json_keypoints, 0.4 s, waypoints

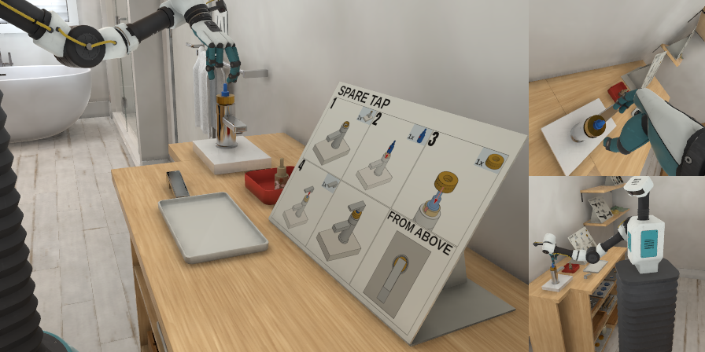R 566 -403 1070, -3 -2 -100, -2 -100 2, 58, tips 15 11 125, 24 83 126, 6 83 126, -10 41 65, -22 39 58. Base. Camera -375 -1354 1286, 71 61 -34, 65 -76 0
{"arm": {"points": [568.6, -401.1, 1189.7, 566.4, -364.1, 1069.1, 564.7, -441.8, 1070.4], "thumb": [14.9, 10.6, 124.5], "index": [23.6, 83.2, 125.5], "middle": [6.2, 83.5, 125.5], "ring": [-10.0, 41.5, 64.6], "little": [-21.7, 39.5, 58.4]}, "base": [0.0, 0.0, 0.000]}

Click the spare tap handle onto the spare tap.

{"arm": {"points": [498.4, -400.4, 1171.8, 460.8, -384.4, 1052.4, 490.9, -456.4, 1058.9], "thumb": [14.9, 10.0, 124.5], "index": [23.6, 83.4, 125.5], "middle": [6.2, 83.7, 125.6], "ring": [-10.0, 40.4, 65.3], "little": [-21.6, 39.5, 59.7]}, "base": [0.1, 0.4, 0.001]}
